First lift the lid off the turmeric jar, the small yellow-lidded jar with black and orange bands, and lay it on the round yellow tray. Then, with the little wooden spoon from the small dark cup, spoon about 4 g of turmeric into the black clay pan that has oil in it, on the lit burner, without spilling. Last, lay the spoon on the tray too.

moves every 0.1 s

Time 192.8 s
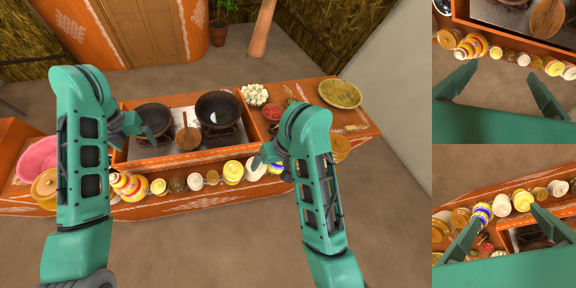C562 R546630297500600500401500483104e563603212 L433619311500600500599500517104e444581221

hold
B504501500
B515505500
B529509500
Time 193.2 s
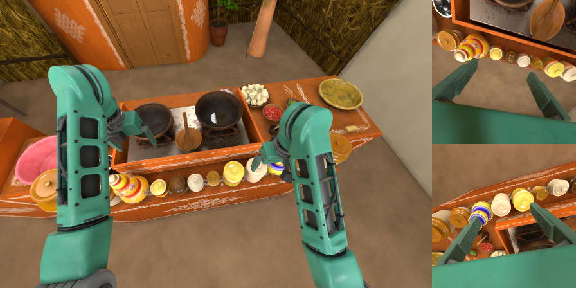C562 R547630298500600500401500485104e563602211 L434619314500600500599500515104e444580222

B542514499
B551517499
B555518499
B556518499
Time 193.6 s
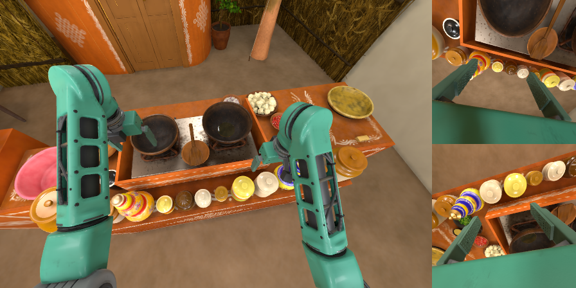C562 R543633299500600500401500483104e561606210 L430621313500600500599500517104e443584219

B553517499
B545515499
B533511500
B520506500
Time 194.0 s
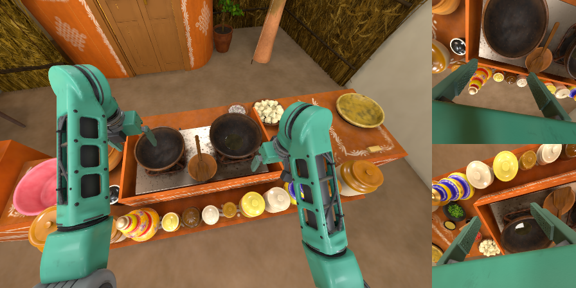C562 R547632298500600500401500484104e564604211 L433620313500600500599500516104e445582221

hold
hold
hold
hold
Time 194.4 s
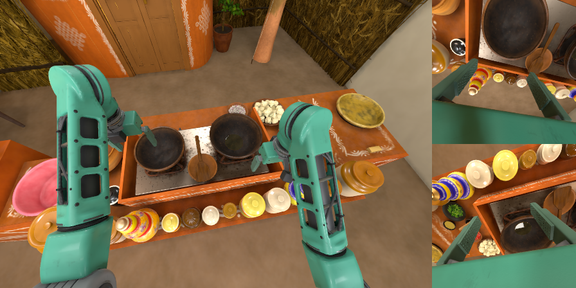C562 R548630297500600500402500483104e565602211 L434618310500600500598500517104e446580220

hold
hold
R493501497500497500460 L495501494
R485502494500493500460e499500498 L488503487e497511491
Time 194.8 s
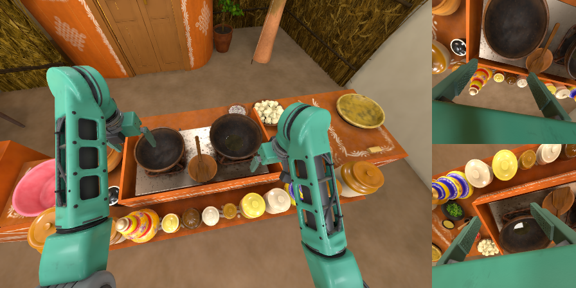C562 R546630296500600500402500480104e565602211 L433618309500600500598500517104e446580219

R475504489500489500460 L479505477
R467506485500485500500 L472507469
R461505483500482500460 L465508462
R459506482500481500460 L462510458
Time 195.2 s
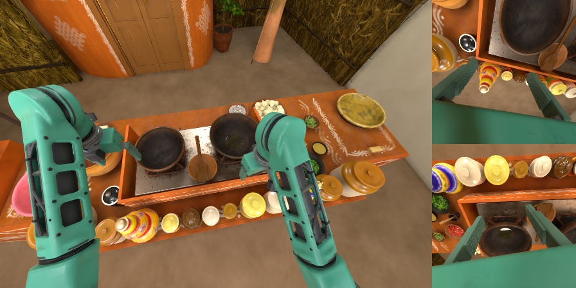C562 R532631290500600500409500459080e563603208 L420620295500600501598500517104e443585210

R459506482500481500460 L462510458
R459507482500481500500 L462509458
R458506483500481501500 L461510457
R458506483500481501500 L460510457
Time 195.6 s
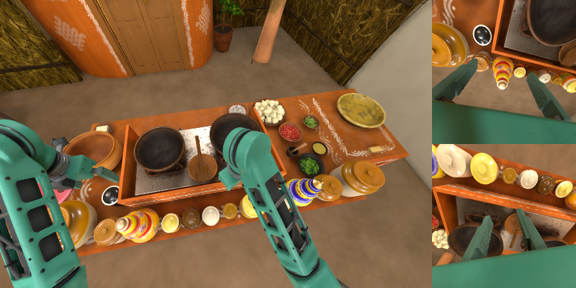C562 R515634283500600500423500436045e561604207 L405624278500600501598500517104e442594198

R458506483500481500500 L461510457
R458506482500481500500 L461510457
R458506482500481501500e489499502 L461510457
R459507482499481501500 L461510457
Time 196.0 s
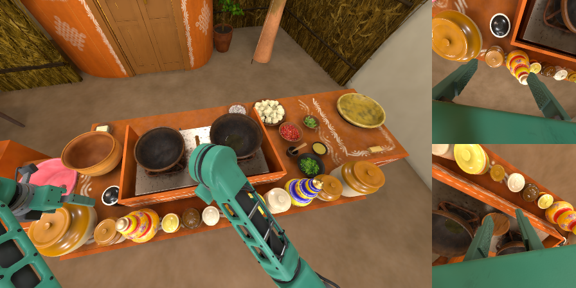C562 R500636277500600500440501420044e557605208 L391628263500600501598500517104e441598189

R458507482500481500500 L460509457
R458509483500482500500 L461510458
R458512483500481501500 L464509461
R459515483500481501500 L469508466
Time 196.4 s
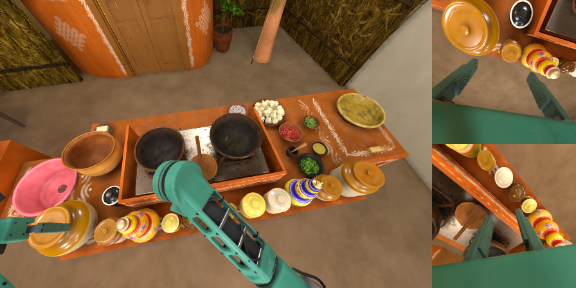C562 R481641268500600500467500405044e550606210 L374632244500600500598499517104e441600184

R459521482500481501500 L477505474
R459525483500482501500 L485503483
R461531484500482500500 L493502492
R462535484500483500500e483506501
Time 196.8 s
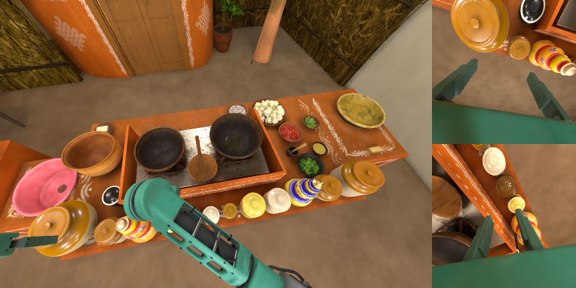C562 R464652261501600500493500400044e542609211 L369634237500600500598500517104e440601183

R465541485500484501500
R469543487500486501500
R474541490500488501500 L500500500500499500500
R478536491500490501500
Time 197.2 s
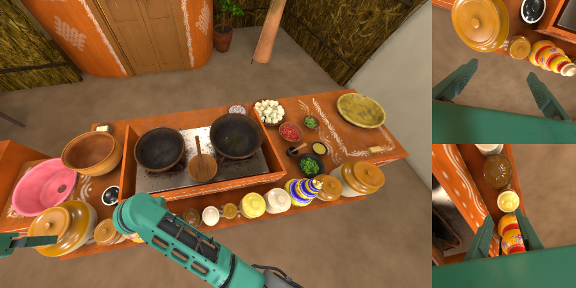C562 R452668256501600500513500401044e535612212 L369634237500600500598500518104e440601183

R485527494500493501500
R490519496500496501500
R495509499
hold
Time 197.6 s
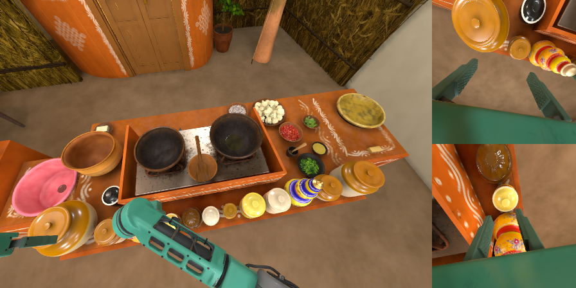C562 R448675254500600500518499402044e533613212 L369634237500600500598500518104e440601183

hold
hold
hold
R501508500501499500493
R501516499
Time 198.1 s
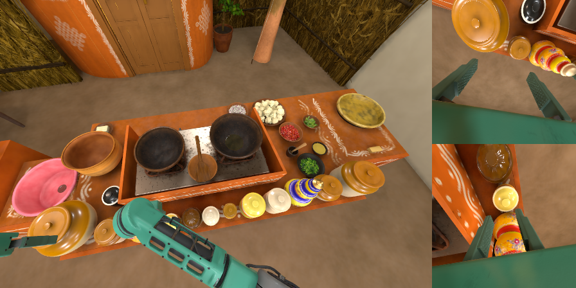C562 R448676255500600500518500402044e533613212 L369634237500600500598500518104e440601183

R502527497
R501532498500500501500
R502534498
R502529499
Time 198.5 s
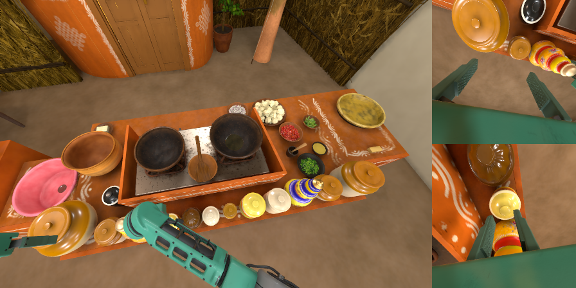C562 R449688254500600500518500402037e534616211 L369634237500600500598500518104e440601183

R500522499
R500517500
R500509500
R500504500
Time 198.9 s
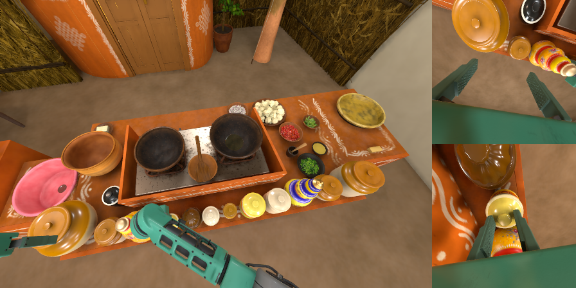C562 R449695253500600500518500402037e533618212 L369634237500600500598500518104e440601183

hold
R500500500500500500463
hold
hold
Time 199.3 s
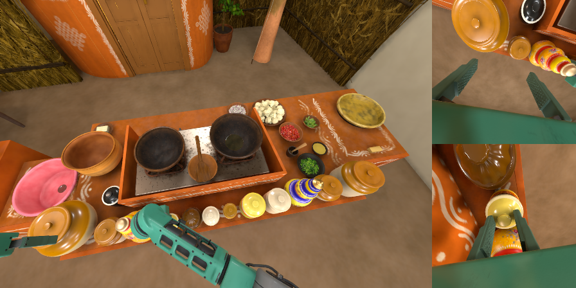C562 R449695253500600500518500402037e533618212 L369634237500600500598500518104e440601183

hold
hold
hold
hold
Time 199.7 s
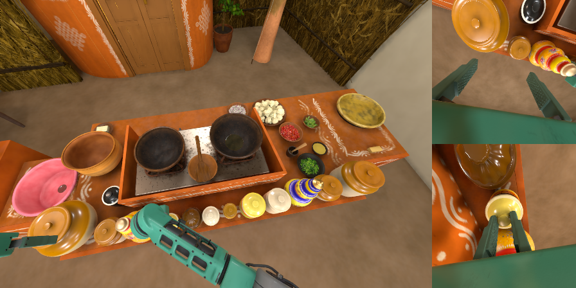C562 R449695253500600500518500402024e533618212 L369634237500600500598500518104e440601183

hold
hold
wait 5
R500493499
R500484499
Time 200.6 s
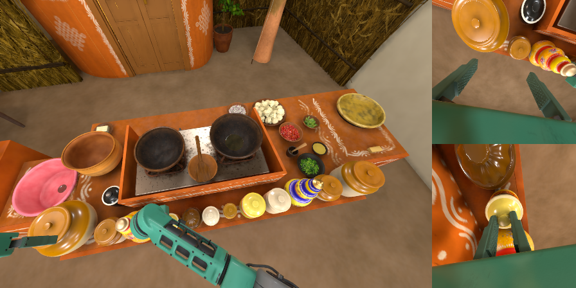C562 R449694253500600500518500402024e534618211 L369634237500600500598500518104e440601183

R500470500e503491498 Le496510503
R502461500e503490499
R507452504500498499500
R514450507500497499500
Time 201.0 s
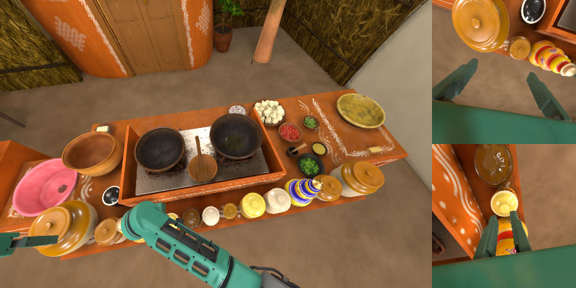C562 R451678254500600501520501402022e535615211 L369634237500600500598500518104e439604184

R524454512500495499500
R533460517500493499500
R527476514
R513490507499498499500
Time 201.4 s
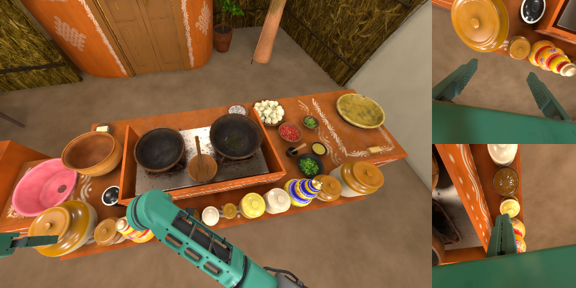C562 R461664259500600501527501404000e542613210 L369634237500600500598500518104e439604184

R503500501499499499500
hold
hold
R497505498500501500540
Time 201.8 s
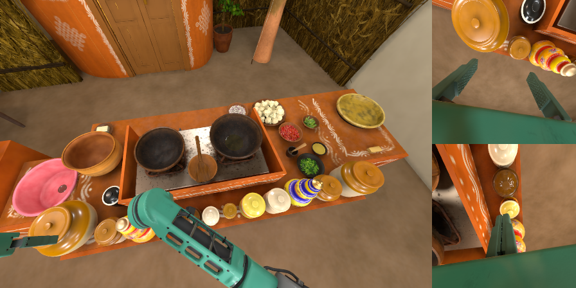C562 R462664259500600500527500404000e542613210 L369634237500600500598500518104e439604184

R492511496500502500500
R486521493500503500500
R482527492500504500500
R480531490500505500500
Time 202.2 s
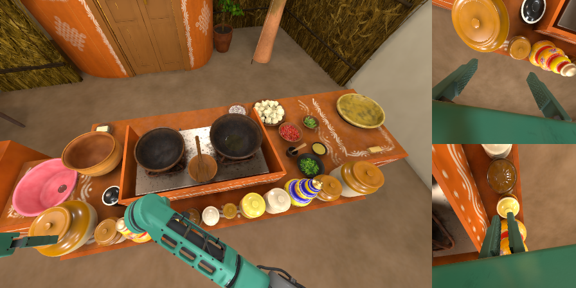C562 R456673256501600500523500403019e539614211 L369634237500600500598500518104e439604184

R481528490500505501500
R486523492
R490515495500502501500
R495507498
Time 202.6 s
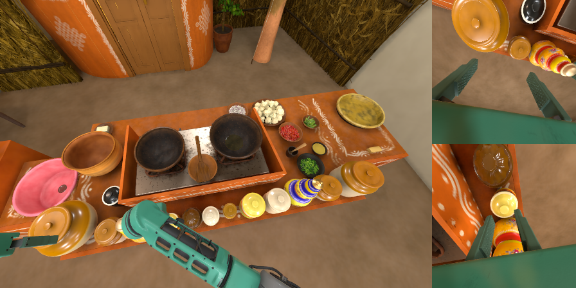C562 R450681253500600500518500402040e535616211 L369634237500600500598500518104e439604184

R498502500
hold
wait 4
R499500501
hold
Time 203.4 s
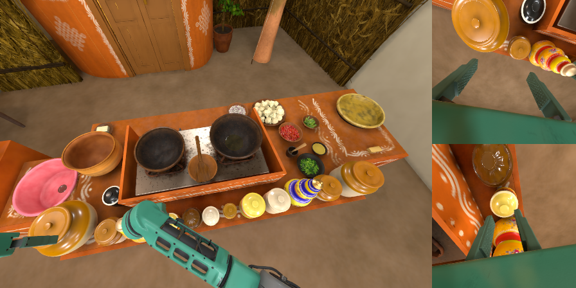C562 R450682254500600500518500402040e535616211 L369634237500600500598500518104e439604184

hold
hold
R499505500500500500497
R498511500
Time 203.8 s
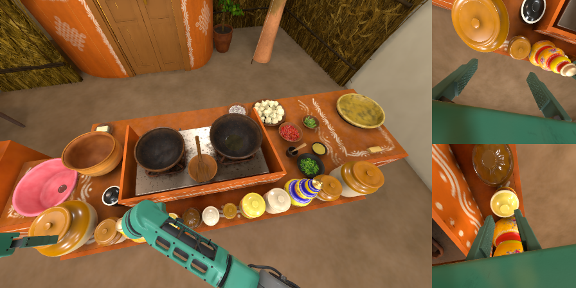C562 R450683254500600500518500402040e534616211 L369634237500600500598500518104e439604184

R498517500500500499500
R498521500
R499522500
R499521500
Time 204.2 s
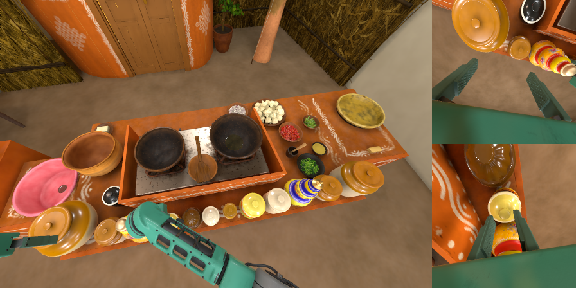C562 R449691254501600500518500402037e533617212 L369634237500600500598500518104e439604184

R500517500
R499512500
R500507500
hold
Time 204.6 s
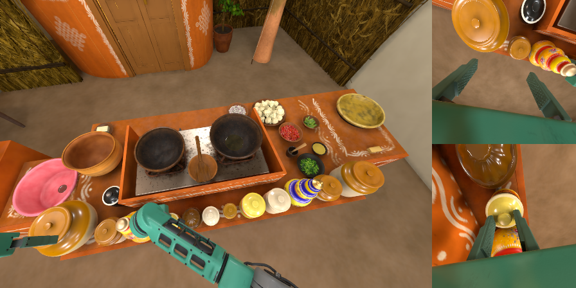C562 R449696254501600500518500402037e532617212 L369634237500600500598500518104e439604184

R500500500
R500500500500500500463
hold
R500500500
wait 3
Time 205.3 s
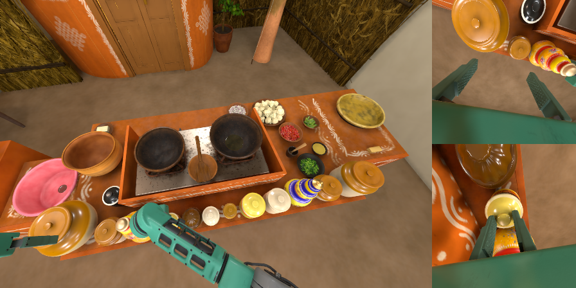C562 R449696254501600500518500402032e532617212 L369634237500600500598500518104e439604184

hold
hold
hold
hold
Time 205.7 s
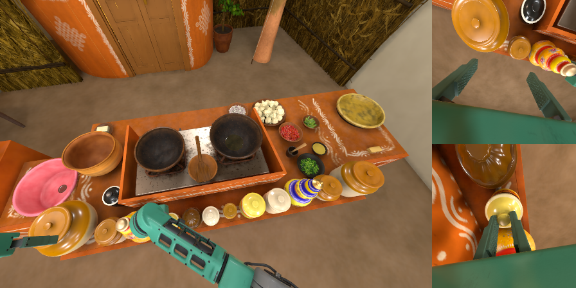C562 R449696254501600500518500402024e532617212 L369634237500600500598500518104e439604184

R500493500
R500483501
R500470501
R501461501
